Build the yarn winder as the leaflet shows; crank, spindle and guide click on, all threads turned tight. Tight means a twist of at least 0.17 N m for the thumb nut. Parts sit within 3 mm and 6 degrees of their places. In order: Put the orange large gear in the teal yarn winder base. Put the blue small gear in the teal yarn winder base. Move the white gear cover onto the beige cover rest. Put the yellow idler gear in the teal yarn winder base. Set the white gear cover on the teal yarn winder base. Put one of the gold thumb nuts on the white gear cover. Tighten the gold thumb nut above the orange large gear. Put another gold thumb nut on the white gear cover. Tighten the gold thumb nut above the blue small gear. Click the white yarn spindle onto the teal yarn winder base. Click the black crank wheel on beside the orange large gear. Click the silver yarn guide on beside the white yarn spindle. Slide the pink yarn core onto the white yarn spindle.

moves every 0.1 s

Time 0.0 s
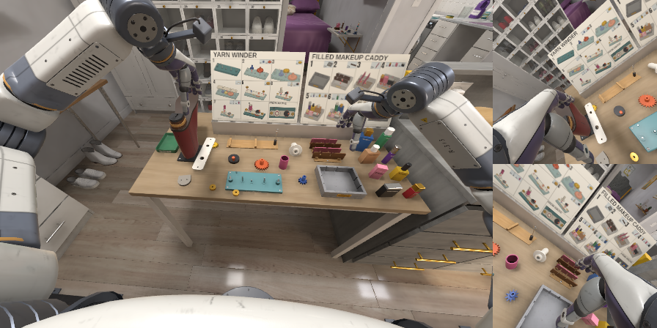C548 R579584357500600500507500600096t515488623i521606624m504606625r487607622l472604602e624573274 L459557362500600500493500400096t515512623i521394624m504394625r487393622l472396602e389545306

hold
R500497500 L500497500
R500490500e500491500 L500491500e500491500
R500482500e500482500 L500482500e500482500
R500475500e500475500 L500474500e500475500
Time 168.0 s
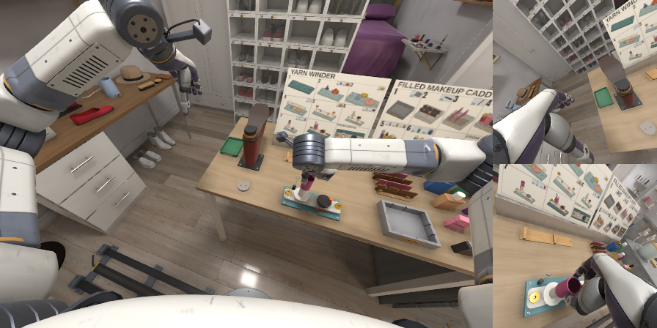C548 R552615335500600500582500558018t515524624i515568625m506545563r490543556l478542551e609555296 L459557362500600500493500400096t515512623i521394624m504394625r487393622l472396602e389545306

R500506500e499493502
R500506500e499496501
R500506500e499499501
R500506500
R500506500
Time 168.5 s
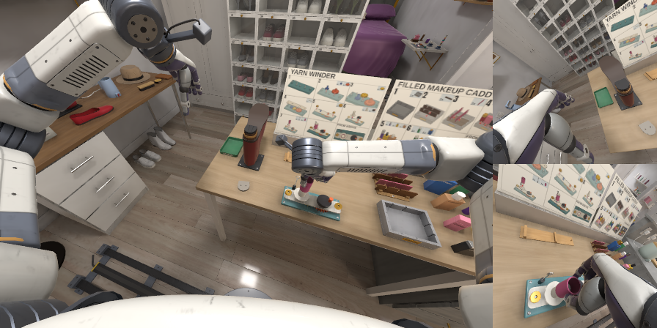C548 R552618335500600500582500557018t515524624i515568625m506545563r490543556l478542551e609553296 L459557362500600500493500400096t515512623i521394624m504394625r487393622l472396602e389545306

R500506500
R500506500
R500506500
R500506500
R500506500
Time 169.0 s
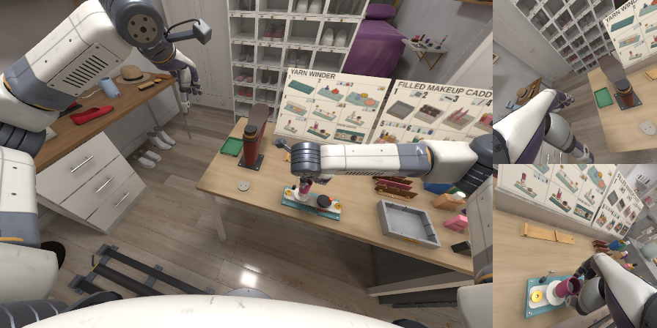C548 R552621335500600500582500558018t515524624i515568625m506545563r490543556l478542551e608555296 L459557362500600500493500400096t515512623i521394624m504394625r487393622l472396602e389545306

R500506499
R500506500
R500506500
R500506500
R500507500
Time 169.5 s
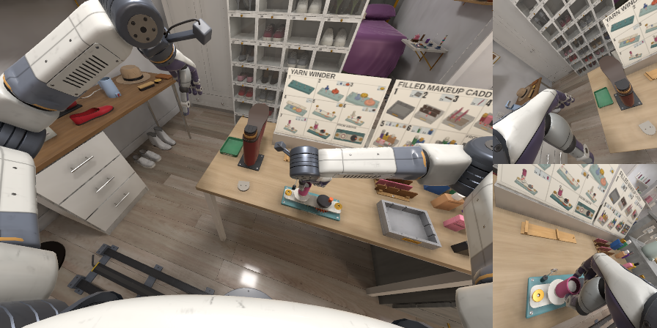C548 R552624335500600500582500557018t515524624i515568625m506545563r490543556l478542551e608557296 L459557362500600500493500400096t515512623i521394624m504394625r487393622l472396602e389545306

R500507500
R500506500
R500506500
R500506500
R500505500
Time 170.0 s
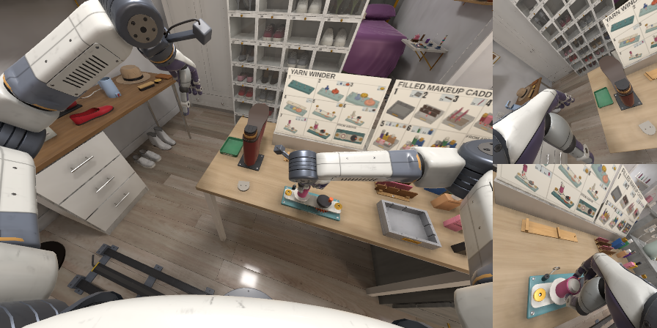C548 R552627335500600500582500557018t515524624i515568625m506545563r490543556l478542551e608559297 L459557362500600500493500400096t515512623i521394624m504394625r487393622l472396602e389545306

R500503500
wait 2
Rt501507499i501494499
Rt500501500i500499500
Rt500498500i500502500
Rt500496500i500503500
Ri500503500
Ri500503500m500500501
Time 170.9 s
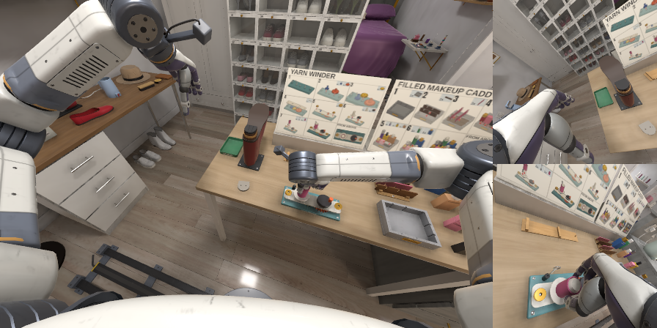C548 R552628335500600500582500557023t515520624i515572625m506545563r490543556l478542551e608559297 L459557362500600500493500400096t515512623i521394624m504394625r487393622l472396602e389545306

Rm500499505r500499502l500499501
Ri500502500m500500506r500498506l501498505
R500495500t500499500m500500506r500499504l500499504
R500484500m500500506r500499506l501498504e503489499
R502469499500498500500t500490500i500509500m500499505r500499505l501498503e506481496
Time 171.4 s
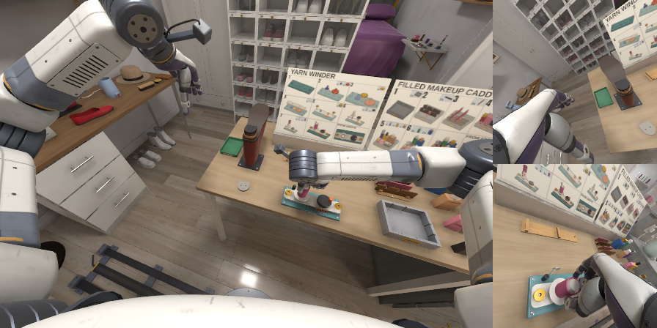C548 R552626335500600500582500558025t515519624i515575625m506544571r490541561l478540555e608558296 L459557362500600500493500400096t515512623i521394624m504394625r487393622l472396602e389545306

R506454495500494500500i500510500r500498503l501499503e513473489 Le499498499
R513445488500487500500r500500502e525470476
R523446480500477500500e540472456
R530453474500469500500r500500501l500501501e550479437
R532468472500467500500
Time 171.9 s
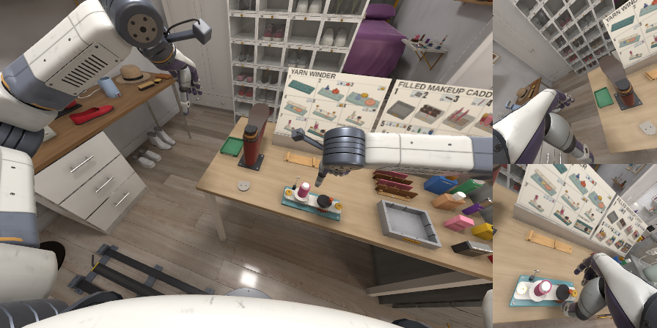C548 R560602328500600500562500578039t515510624i515584625m506543574r490540566l479539559e623545281 L459557362500600500493500400096t515512623i521394624m504394625r487393622l472396602e389544305

R527482475500470500500l500500501
R520495482500478500500
R512502489500486500500
R505504495500493500500
hold
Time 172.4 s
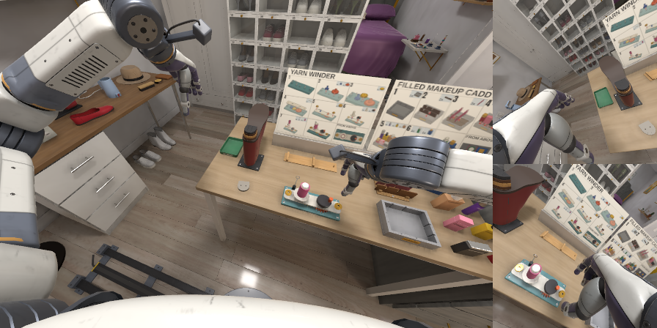C548 R569598320500600500533500595039t515509624i515584625m506543574r490540566l479539560e635547257 L459557362500600500493500400096t515512623i521394624m504394625r487393622l472396602e389545306

hold
hold
hold
hold
hold
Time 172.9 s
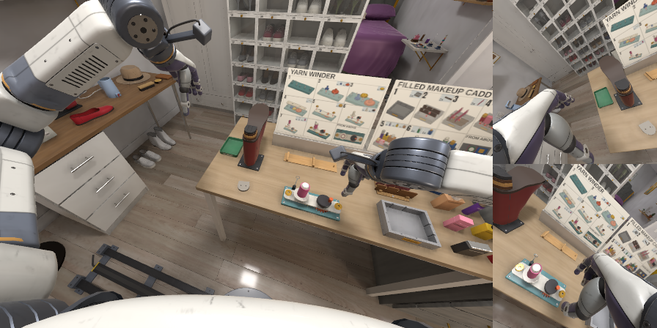C548 R569598320500600500532500595039t515509624i515584625m506543574r490540566l479539560e635547257 L459558362500600500493500400096t515512623i521394624m504394625r487393622l472396602e389545306

hold
hold
hold
hold
hold
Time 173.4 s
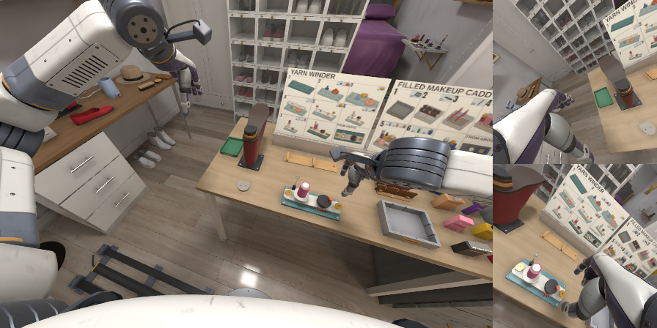C548 R569598320500600500532500595039t515509624i515584625m506543574r490540566l479539560e635547257 L459558362500600500493500400096t515512623i521394624m504394625r487393622l472396602e389545306

done
